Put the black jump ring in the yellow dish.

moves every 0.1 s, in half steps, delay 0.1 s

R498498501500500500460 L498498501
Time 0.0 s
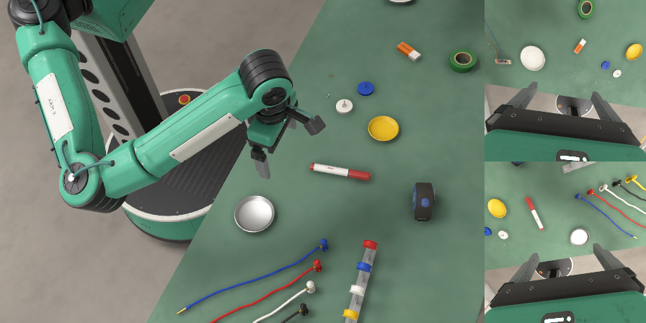C559 R485735392500600500454500411110e401716373 L552726511500600499454499411110e522711591

R502500506500500500460
R508502516500500500460e512494504
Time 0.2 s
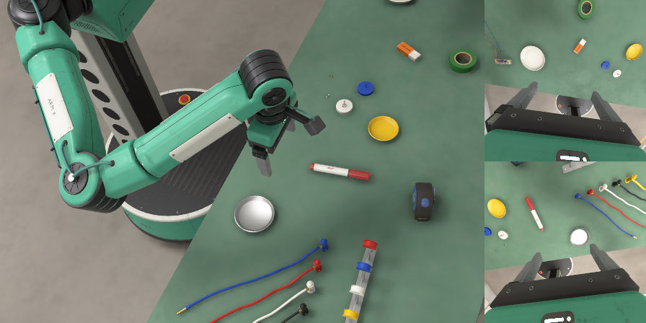C559 R485735392499600500454500411087e401716373 L552726511500600499454499411110e522711591

R518506531500500500460e517480504
R526510548500500500468e526474507
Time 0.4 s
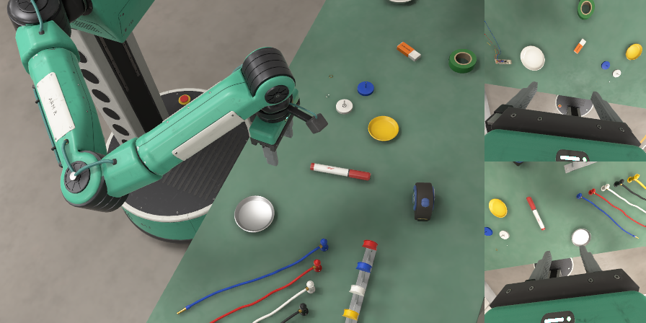C559 R486736393499600500454500411058e402716373 L552726511500600499454500411110e522710591

R538518563e539464513
R548524579e551456520
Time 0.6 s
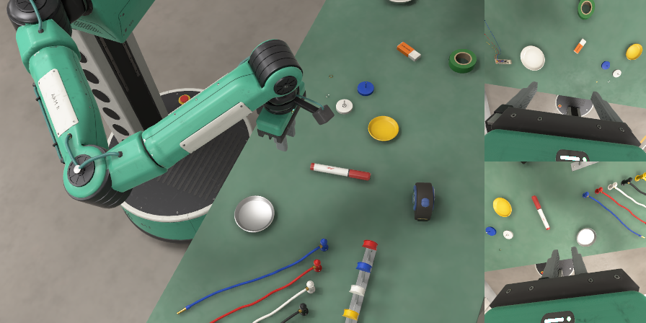C559 R490738400499600500454500411026e405713373 L552726511500600499454500411110e522711591

R552528585e560470528
R553530587
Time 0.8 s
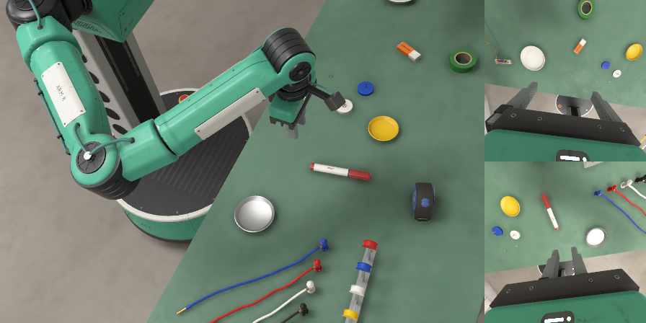C559 R496741409499600500454499411026e410708375 L552726511500600499454500411110e522710591

R553534587501500497500
R553538587
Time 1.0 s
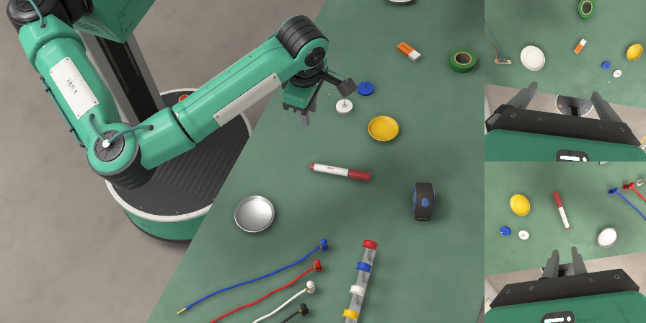C559 R500744416499600500454499411026e417707379 L552726511500600499454500411110e522711591

R549544585
R548548583
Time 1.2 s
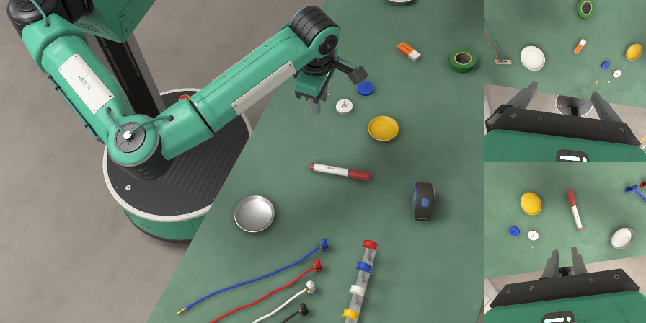C559 R508749428500600500454500411026e425709384 L552726511500600499454499411110e522711591

R547554577
R543562572
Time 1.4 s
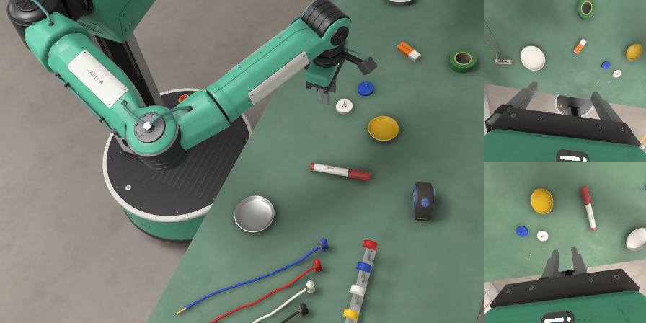C559 R514755437500600500454500411026e431711390 L552726511500600499454499411110e522711591

R537564562
R527564547
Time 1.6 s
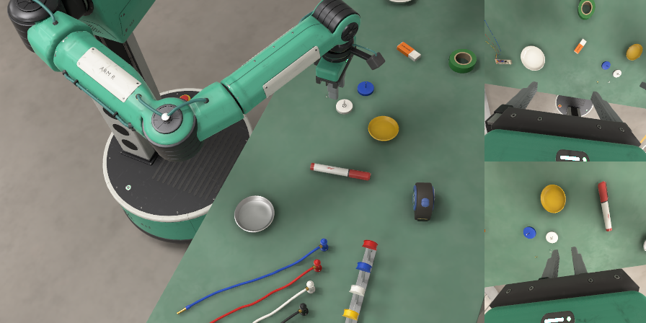C559 R519763445499600500454500411026e437714396 L552726511500600499454499411110e522711591

R517556530
R508548516
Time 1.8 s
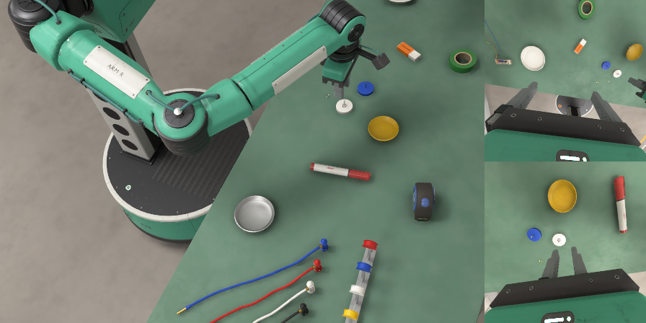C559 R522770450499600500454500411026e441718401 L552726511500600499454499411110e522711591

R503536508
R500524504
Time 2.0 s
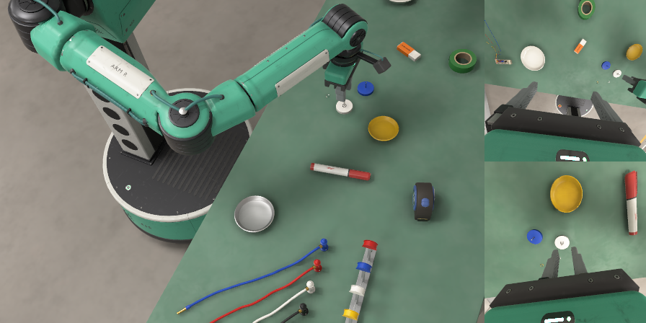C559 R522774451500600500454500411026e442720403 L552726511500600499454499411110e522711591

R498514501
R497508499
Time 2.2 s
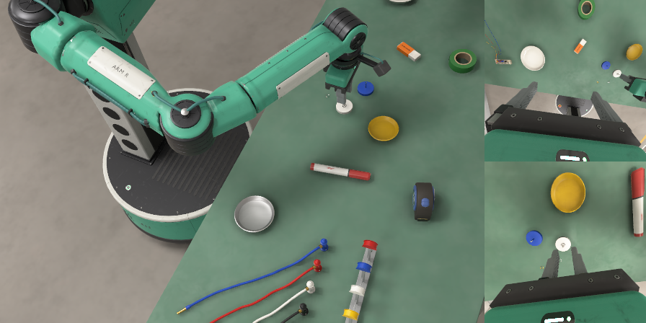C559 R523777452500600500454500411026e442722404 L552726511500600499454499411110e522711591

hold
hold
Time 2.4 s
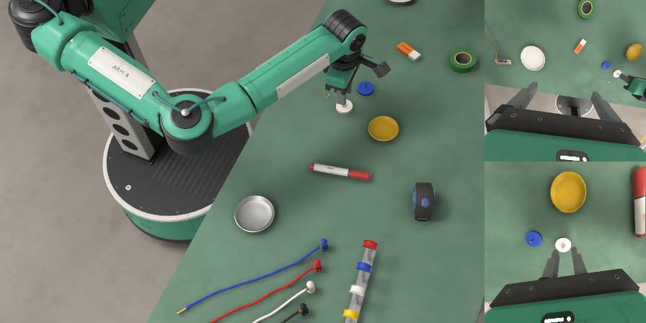C559 R523778452500600500454500411026e442722404 L552726511500600499454499411110e522711591

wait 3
R494496499
hold
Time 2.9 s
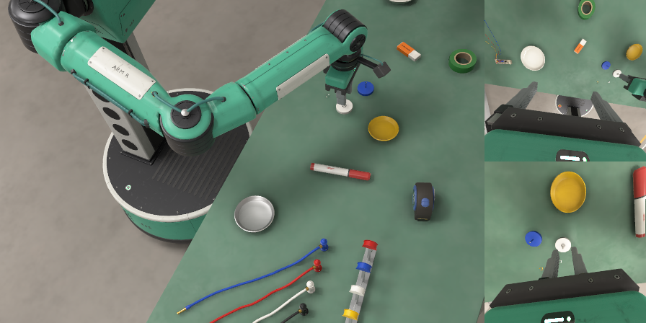C559 R523778452500600500454500411026e442723404 L552726511500600499454499411110e522711591

hold
R497500499
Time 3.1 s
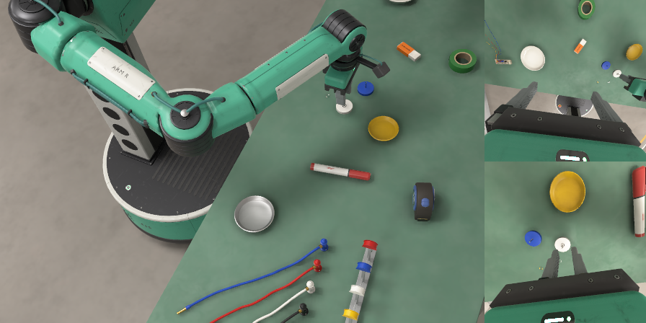C559 R522778452500600500454500411026e442722403 L552726511500600499454499411110e522711591

R497506502
R495516503
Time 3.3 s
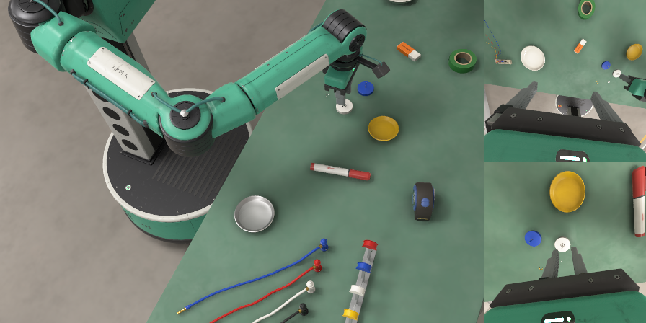C559 R522778452500600500454500411026e442723403 L552726511500600499454499411110e522711591

R497526502
R498532501
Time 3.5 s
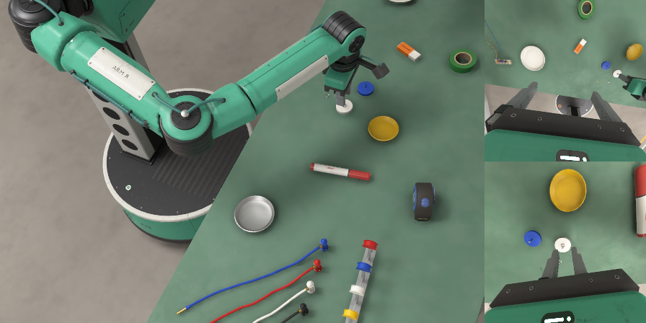C559 R522779452500600500454500411026e442723403 L552726511500600499454499411110e522711591

R497528499
R497522499500500500500
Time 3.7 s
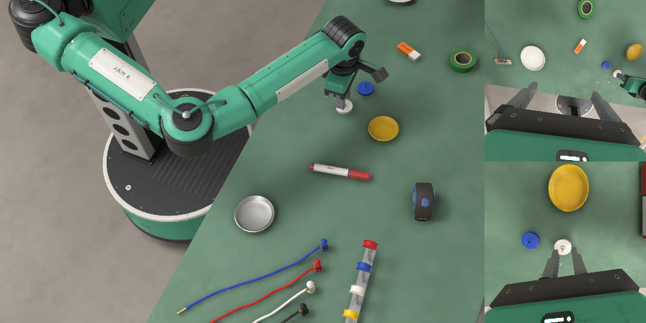C559 R522784452500600500454500411026e442725404 L552726511500600499454499411110e522711591

R496516500
R496512500
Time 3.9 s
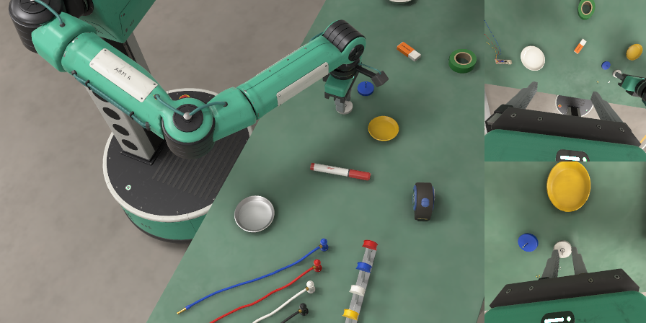C559 R522786452500600500454500411026e442726404 L552726511500600499454499411110e522711591

R497506499
hold
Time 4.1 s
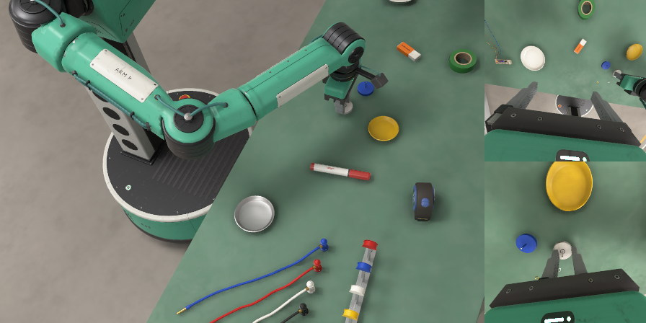C559 R522788452500600500454500411026e442727405 L552726511500600499454499411110e522711591

hold
R497498499500502500497
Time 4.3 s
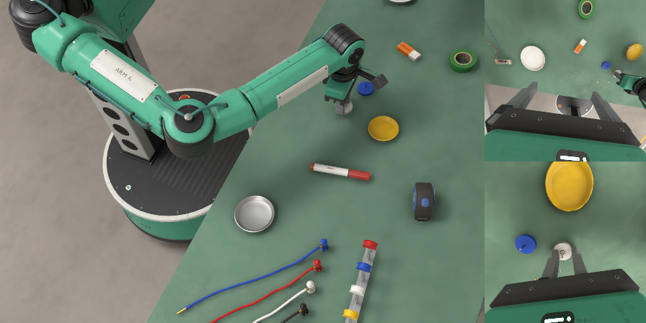C559 R522788452500600500454500411026e442727405 L552726511500600499454499411110e522711591

hold
R497498499500500500497
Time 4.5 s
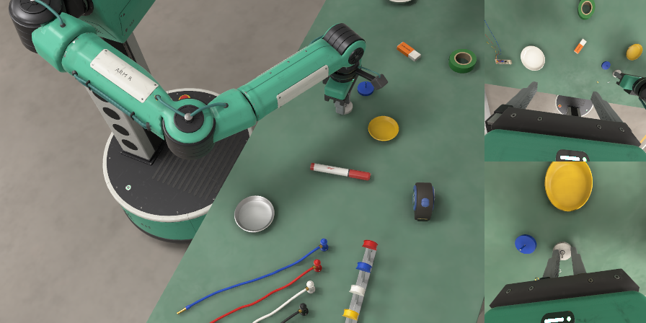C559 R522788452500600500453500412023e442727405 L552726511500600499454499411110e522711591

hold
R497498499500500500497
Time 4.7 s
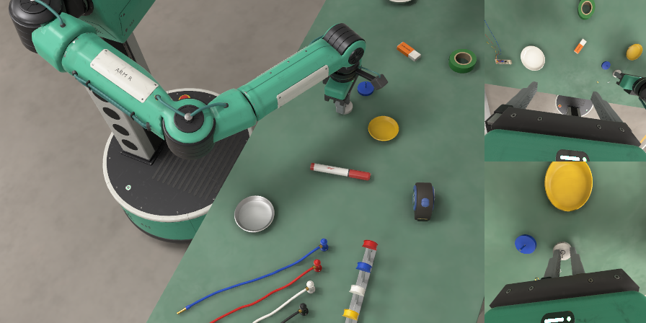C559 R522788452499600500453500411020e442727405 L552726511500600499454499411110e522711591

hold
R497498499500500500497
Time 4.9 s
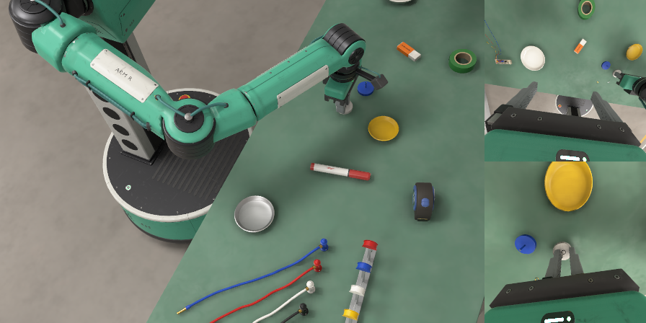C559 R522788452499600500453500412017e442727405 L552726511500600499454499411110e522711591

hold
R497498499500500500497
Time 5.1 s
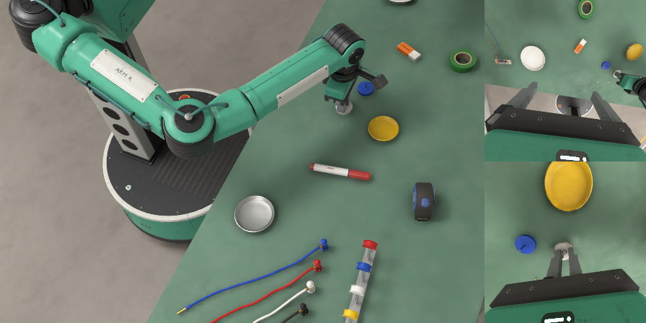C559 R522788452499600500453500412014e442727405 L552726511500600499454499411110e522711591

hold
R497498499500500500497
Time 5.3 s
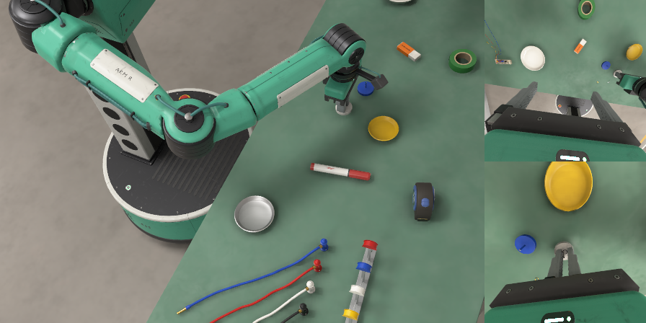C559 R522788452499600500453500412011e442727405 L552726511500600499454499411110e522711591

hold
hold
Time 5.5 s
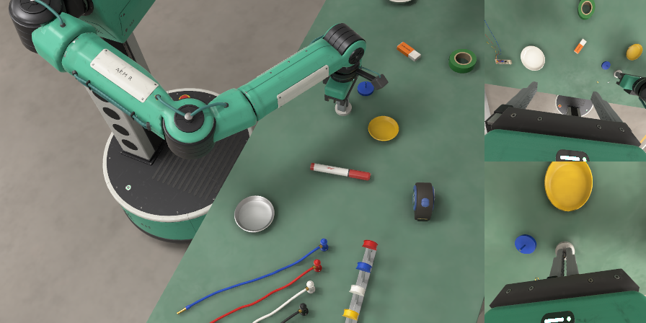C559 R522788452499600500453500412006e442727405 L552726511500600499454499411110e522711591

hold
hold
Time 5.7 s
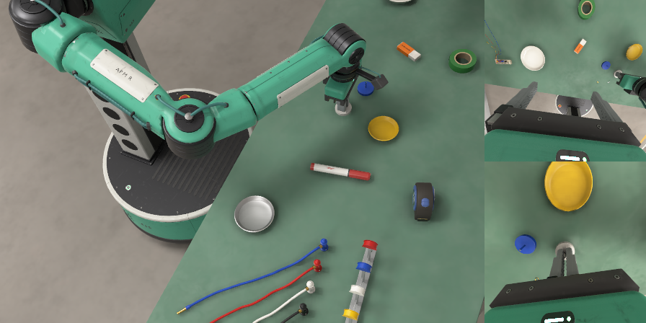C559 R522788452499600500453500412006e442727405 L552726511500600499454499411110e522711591

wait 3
R497494499500500500519
R497492499
